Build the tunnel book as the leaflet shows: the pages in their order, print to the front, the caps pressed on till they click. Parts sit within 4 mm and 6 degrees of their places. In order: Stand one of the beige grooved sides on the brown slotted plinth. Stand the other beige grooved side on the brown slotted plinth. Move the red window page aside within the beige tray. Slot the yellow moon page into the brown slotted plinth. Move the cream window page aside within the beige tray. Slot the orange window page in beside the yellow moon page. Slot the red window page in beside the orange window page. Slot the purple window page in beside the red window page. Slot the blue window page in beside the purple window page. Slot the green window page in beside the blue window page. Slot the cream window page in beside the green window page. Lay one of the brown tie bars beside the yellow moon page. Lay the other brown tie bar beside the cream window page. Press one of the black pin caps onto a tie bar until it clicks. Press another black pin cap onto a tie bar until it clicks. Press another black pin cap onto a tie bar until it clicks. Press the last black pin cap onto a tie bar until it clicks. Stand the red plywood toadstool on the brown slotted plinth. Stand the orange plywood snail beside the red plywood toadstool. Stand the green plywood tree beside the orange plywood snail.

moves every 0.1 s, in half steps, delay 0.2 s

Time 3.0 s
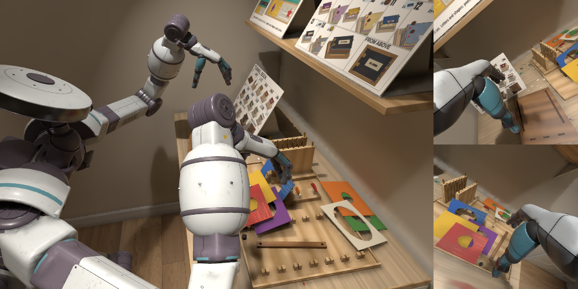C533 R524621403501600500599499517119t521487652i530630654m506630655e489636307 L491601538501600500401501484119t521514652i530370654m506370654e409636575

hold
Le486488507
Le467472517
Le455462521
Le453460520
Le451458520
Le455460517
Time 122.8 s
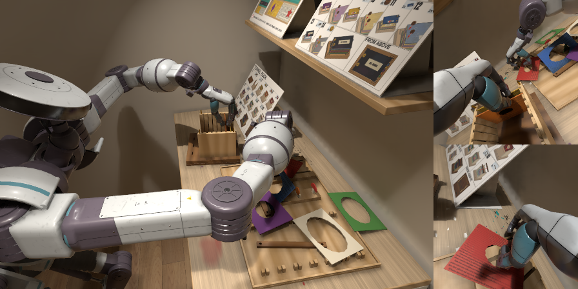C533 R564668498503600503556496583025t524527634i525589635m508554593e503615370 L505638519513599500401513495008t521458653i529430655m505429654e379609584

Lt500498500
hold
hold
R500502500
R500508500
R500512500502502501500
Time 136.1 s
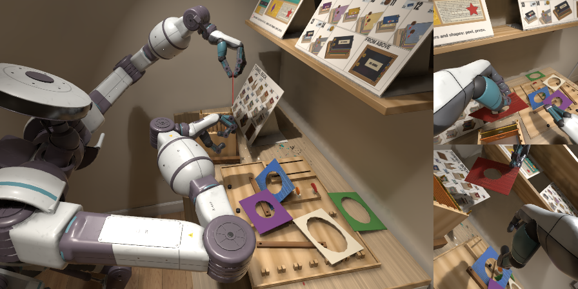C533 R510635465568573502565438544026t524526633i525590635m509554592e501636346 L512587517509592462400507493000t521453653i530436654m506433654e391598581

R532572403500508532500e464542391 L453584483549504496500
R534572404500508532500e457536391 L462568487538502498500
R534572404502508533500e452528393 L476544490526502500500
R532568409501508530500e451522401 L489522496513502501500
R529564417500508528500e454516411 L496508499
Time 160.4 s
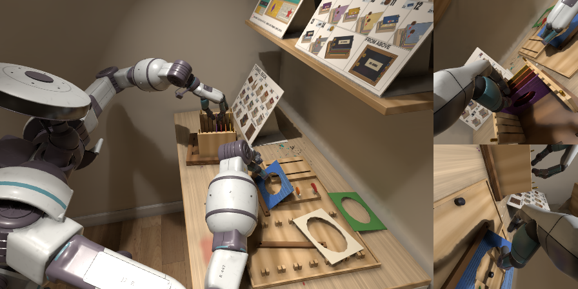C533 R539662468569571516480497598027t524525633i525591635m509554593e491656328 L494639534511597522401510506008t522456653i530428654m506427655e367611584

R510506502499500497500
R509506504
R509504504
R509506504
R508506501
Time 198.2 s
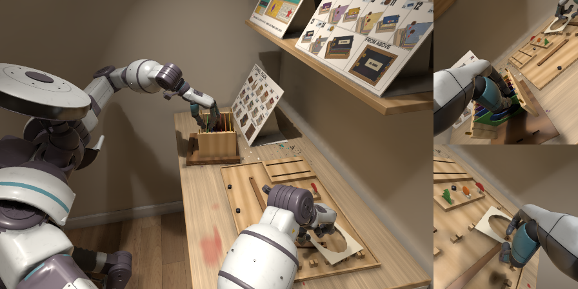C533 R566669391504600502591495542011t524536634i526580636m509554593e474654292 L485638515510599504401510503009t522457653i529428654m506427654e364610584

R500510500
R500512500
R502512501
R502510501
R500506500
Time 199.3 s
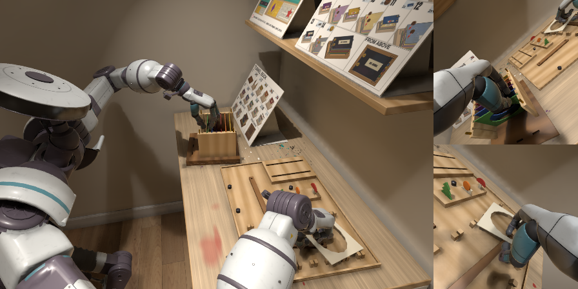C533 R566674391504600502591495542011t524536634i526579636m509554593e473656292 L485638515510599504401510503009t522457653i529428654m506427654e364610584

Rt500503500i501494500
Ri501495500
Rt500503500i501495500
Rt500504499i500495499
Rt500505499i500495499
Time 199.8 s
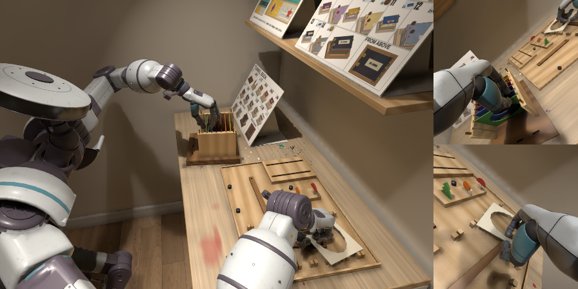C533 R566674391504600502591495542001t524541634i527571636m509554593e473656292 L485638515510599504401510503009t522457653i529428654m506427654e364610584

Rt500501499i500499499
Rt501502499i501497498m500500498
Rt501503498i501496497m500500496
Ri501495498
Rm500500496
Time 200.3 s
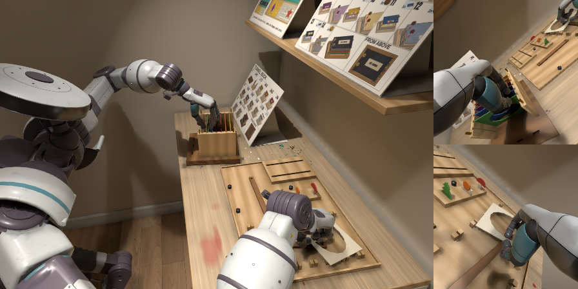C533 R566674391504600502591495542000t524542633i527569636m509554591e473656292 L485638515510599504401510503009t522457653i529428654m506427654e364610584

Rm500500496
Rm500500496
hold
hold
R500490500 L502478501
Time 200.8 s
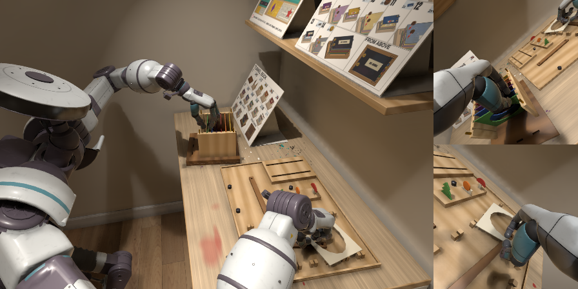C533 R566674391504600502591495542000t524542633i528569636m509554585e473656292 L485638515510599504401510503009t522457653i529428654m506427654e364610584

R500478500 L503454499t500503500i500497500m500497500
R500468500e507480498 L506440491496504500500t500506500i500493500m500493500
R500462500 L514438482492512499500t500509500i500490500m500491500
R500456500t500505499i501495497m500500498 L531452459483528495500t500508500m500492500e525484497
R497456503502498501500 L546470439472540493500e531488497
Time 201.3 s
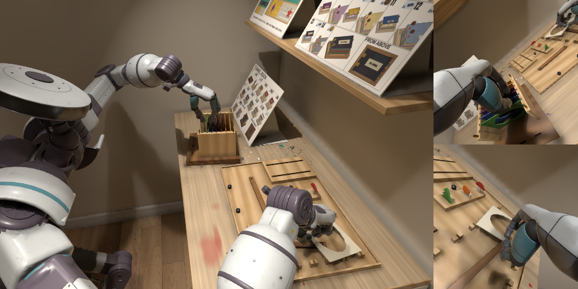C533 R566667391504600502591495542000t524542633i528569636m509554585e475652292 L486627513511599500401511507020t521462653i529421654m506421654e367607584

R485458511509490499500t500506498i501493496m500501497 L551478430468544494500e538490498
R469466520519484497500 L554480429466546493500
R456468525526478495500m500501497 L555478427467546491500
R448470529529474497500 L555480427467546491500
R447470531529474497500 L557480428464546492500
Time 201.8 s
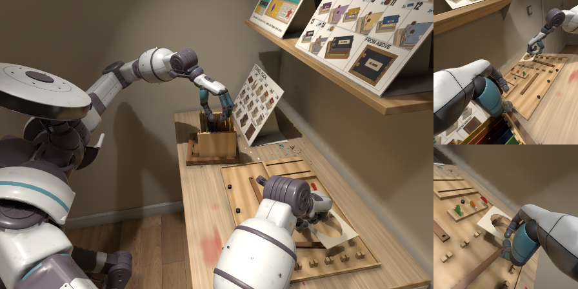C533 R560657395506599514585488550000t524543633i527569636m509555581e472652289 L499619493510595470412523542029t521467653i529417654m506416654e380605583

R449472531529474497500 L558484428464546492500
R451472532531472497500 L558484428466546493500
R449474531531472497500 L558484424466546493500e615534466
R449474531531472497500 L559484422466546493500e621540455
R449474531531472497500 L559482422466546493500e631554440
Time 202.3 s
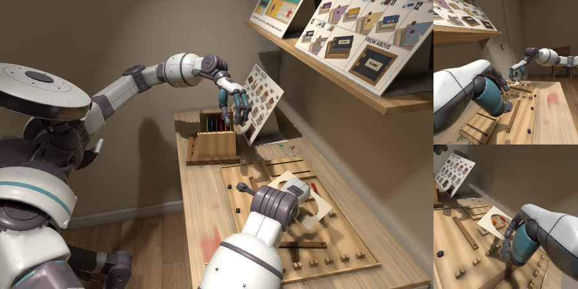C533 R546648405503591541570469565000t524543634i527569636m509556580e465658283 L514613472496581442439544565030t521467653i529417654m506416654e408610577

R451472532531474497500m500500499 L556484423468546494500e635574424
R450474534531474497500 L555488427470544495500e631576412
R450474534531472497500 L545492440475534497500e606568417
R450474534531472497500 L530494458482524497500e573552434
R447472535531472497500 L513496477490514498500e539530462
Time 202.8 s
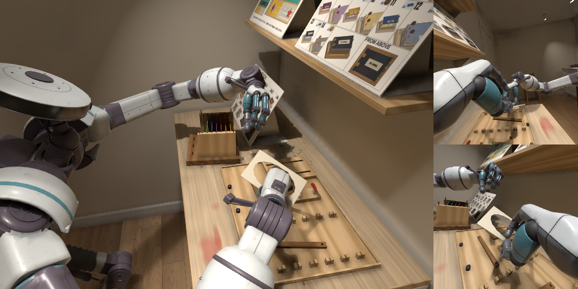C533 R532640415493577563551449569000t524543634i527569636m509556579e461667285 L527607453474564428469565569030t521467653i529417654m506416654e441626557

R447474535531472497500 Le515512484
R458478531527476498500
R469484524520482497500
R481492514513490501500
hold
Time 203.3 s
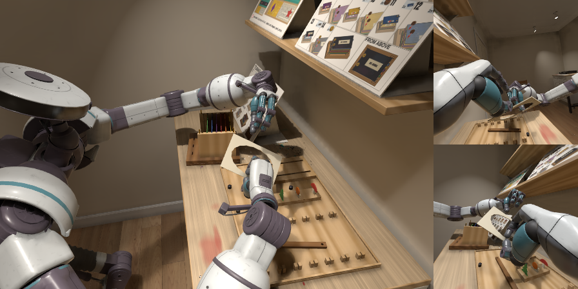C533 R519633424480561577535431564000t524543634i527569636m509556579e459681295 L529606450470561427474569568030t521467653i529417654m506416654e446630552

R498500499500498500500
R500500500
hold
hold
hold
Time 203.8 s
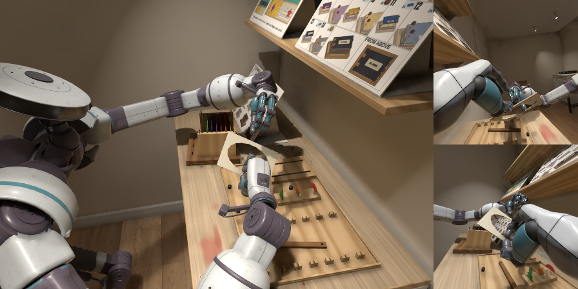C533 R518633424478559578533430563000t524543634i527569636m509556579e459682296 L529607450470561427474569568030t521467653i529417654m506416654e446630552

L497520503490496505500e488540502
L494538504480494507500e478580500
L492546499477494508500e479594494
L490540487480496507500e482586486
L502498501500500500500
hold
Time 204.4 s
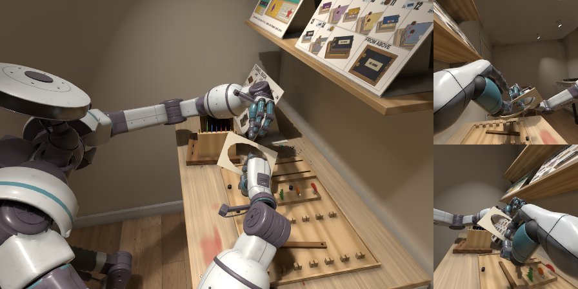C533 R518633424478559578533430563000t524543634i527569636m509556579e459682296 L528611450471553421470574561030t521467653i529417654m506416654e443641552

hold
hold
Rt500505498i502492495
Lt500499500m500502500
Lt500496500i500503500m500505500
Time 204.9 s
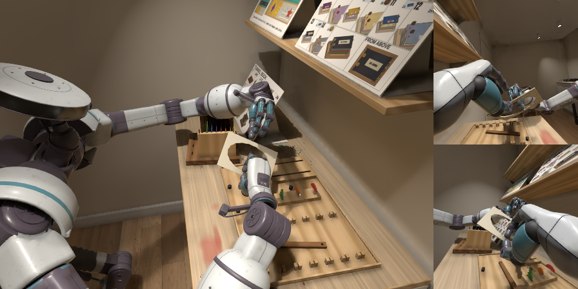C533 R518633424478559578533430563000t524543634i527569636m509556579e459682296 L528611450471553421470574561030t521467653i529417654m506416654e443641552

hold
Li500503500m500505500
Lt500497500i501503500m500505500
Lt500498501i501503501m500505500
Lt500498501i500503501m500505500
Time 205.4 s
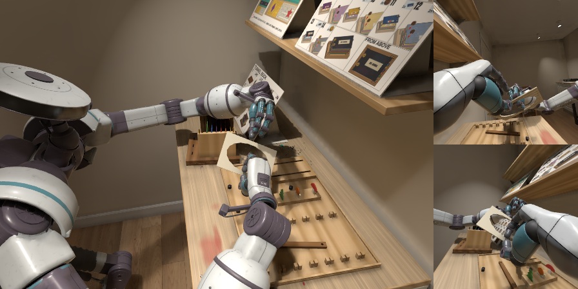C533 R518633424478559578533430563000t524543634i528568636m509556579e459682296 L528611450470553421470574561021t522463653i529420654m506422654e443641552

Lt500497500i500504500m500505500
Lt500495500i500507500m500505500
Lt500495500i500506500m500505500
Lt500495500i500506500m500505500
Lt500495500i500507500m500505500
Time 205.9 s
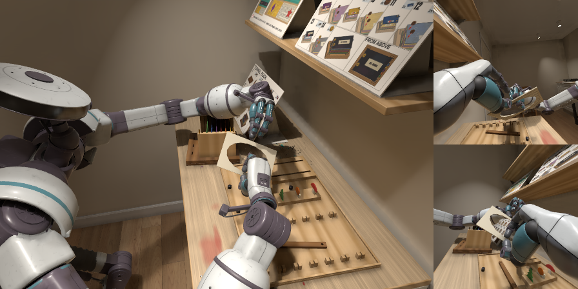C533 R518633424478559578533430563000t524543634i528568636m509556579e459682296 L528611450470553421470574561009t522459653i530427655m506430655e443641552

Lt500495500i500506500
Lt500495500
Lt499495500i500502499
Lt500496498i500504498m500501499
Lt500493498i500505498m500502499
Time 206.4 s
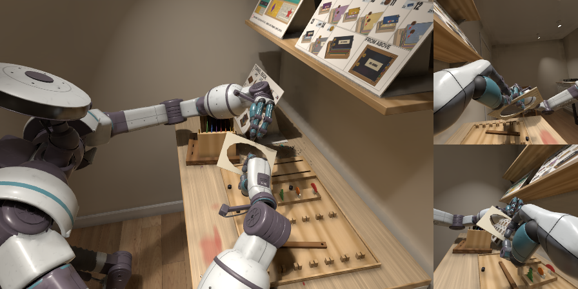C533 R518633424478559578533430563000t524543634i528568636m509556579e459682296 L528611450470553421470574561000t522452654i530435655m506436655e443641552

Lt501489496i499508497m500503498
Lt501487495i499510496m500504498
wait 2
L490484509t502491497i500507497m500500499e496510500
L482466519t501502499i500497499m500491501e493514502
L476456523t501514501i500487500m500487501e493516502
L473452526t500519502i500482501m500483502e494520498
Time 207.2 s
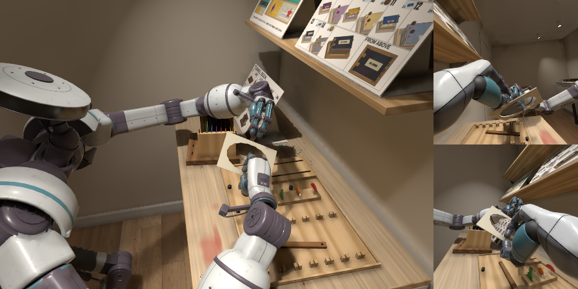C533 R518633424478559578533430563000t524543634i528568636m509556579e459682296 L526609451471553421470574561000t521448652i530436654m506438653e443642552

L473452526t500516501i500485501m500486501e498526493
L473452524e503524488
L477460521e505522487
L482466519e507516488
L490482509
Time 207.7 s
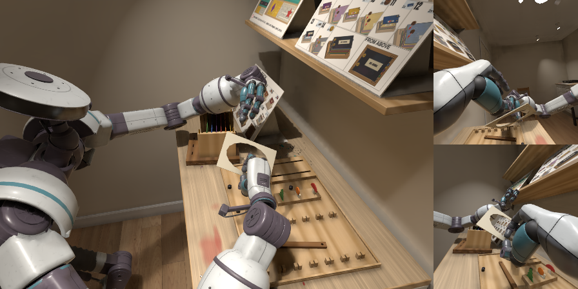C533 R518633424478559578533430563000t524543634i528568636m509556579e459682296 L519596458471553421470574561029t521467653i530417655m506418654e442648551

hold
L500498500
hold
hold
hold
hold
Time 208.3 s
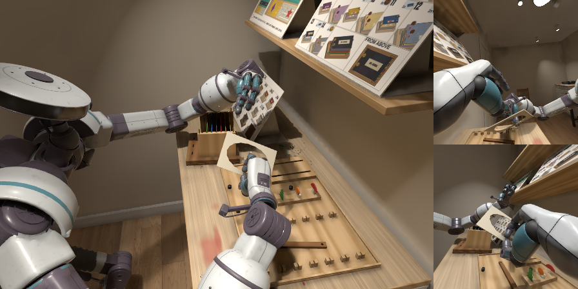C533 R518633424478559578533430563000t524543634i528568636m509556579e459682296 L517592460471553421470574561029t521467653i530417655m506417655e443649550

R497480497504494506500 L499488491503492508500
R494458493506486513500 L498472482507482516500
R491438490508482518500 L498456473508472523500
R487428489511478521500 L498448467511464528500
R487424489512476524500 L497442464512462529500
R487424489512476524500e533484530 L496444466511464528500e471414540
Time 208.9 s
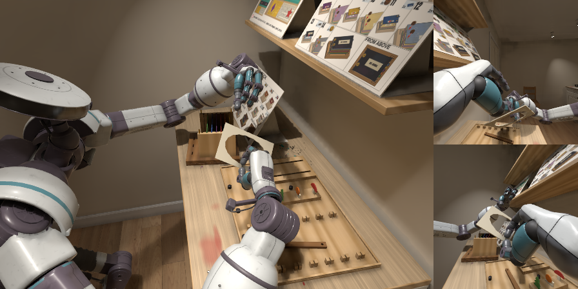C533 R515620422461550577534430563000t524543634i528568636m509556579e465680301 L517584454476554419447563557030t521467653i530417655m506417655e439640556

R489426489511476521500e533482530 L498456473508470523500
R489430489511478521500e531486531 L498470482507478516500
R490442494510480519500e523492528 L502486490503486508500
R493458495507486514500
R496478499503492508500 L500500500
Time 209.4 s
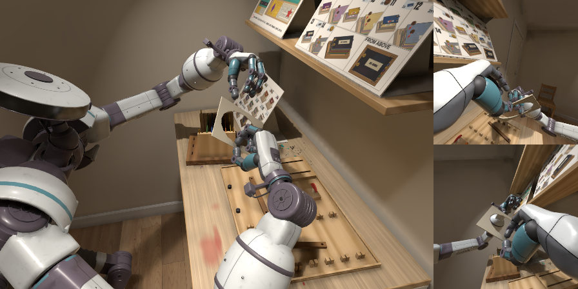C533 R511600419437533570535431563000t524543634i528568636m509556579e473676309 L517574447484556419425547547030t521467653i530417655m506417655e435623563

hold
hold
hold
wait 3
L498506488
L494514476
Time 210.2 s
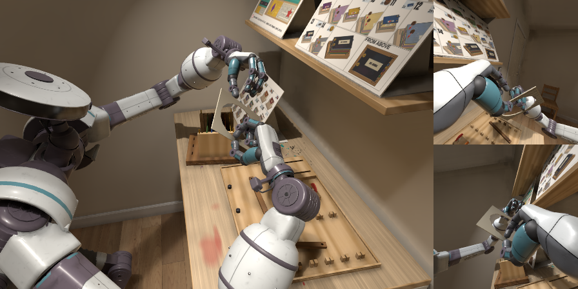C533 R510598419433530568535431564000t524543634i528568636m509556579e474676311 L517574447485556419425547546030t521467653i530417655m506417655e434623563

L493518469
L494516472501500498500
L495516474
L495514479
L498508488
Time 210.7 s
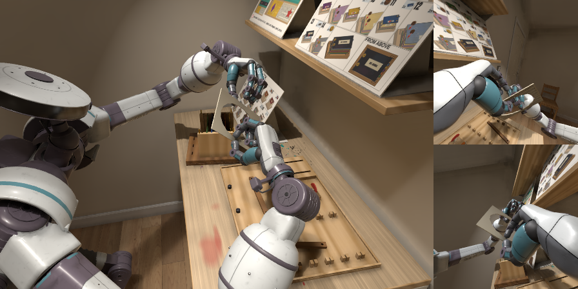C533 R510598419433530568535431564000t524543634i528568636m509556579e474676311 L516578441486557419425547547030t521467653i530417655m506417655e436625562

hold
hold
Lt500497500i500504500m500504500
Lt500495500i500505500m500505500
Li500506500m500505500
Lt500496500i500506500m500505500
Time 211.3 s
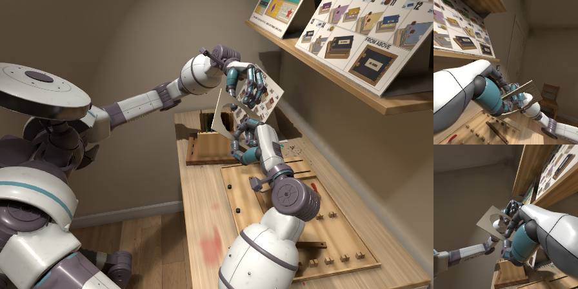C533 R510598419433530568535431564000t524543634i528568636m509556579e474676311 L516579439486557419425547546024t521465653i530420655m506420655e436625562

Li500506500m500505500
Lt500497501i500506500m500505500
Lt500497501i500506500m500505500
Lt500496500i500506500m500505500
Lt500494500i500506500m500505500
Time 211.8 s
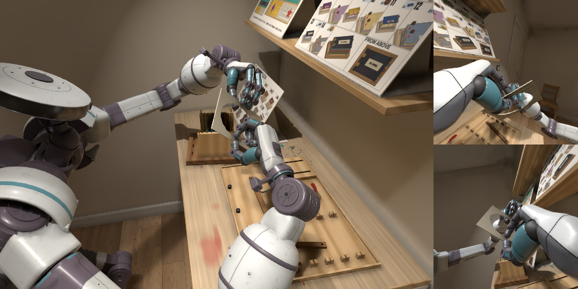C533 R510598419433530568535431564000t524542634i528568636m509556579e474676311 L516579439486557419425547547011t522460654i530429655m506428655e436625562

Lt500494500i500505500m500506500
Lt500495500m500505500
Lt500494499i500502499
Lt500494498i499505498m500501499
Lt501489496i499509497m500502498
Lt501485495i499512496m501504497
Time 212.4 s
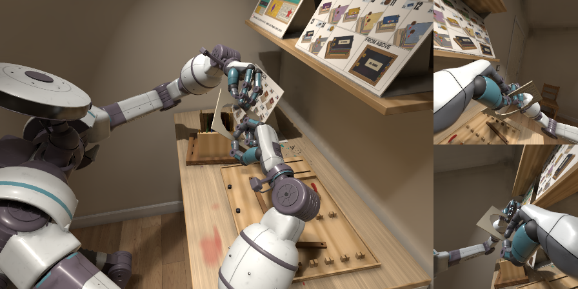C533 R510598419433530568535431564000t524543634i528568636m509556579e474676311 L516579439486557419425547547000t522454654i530435655m506434655e436625562

Lt501486495i500511496
Lt501486495i500511496m500505498
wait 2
Rt500503499i500496497
Rt499500500i500499500
Rt500499500i500501500
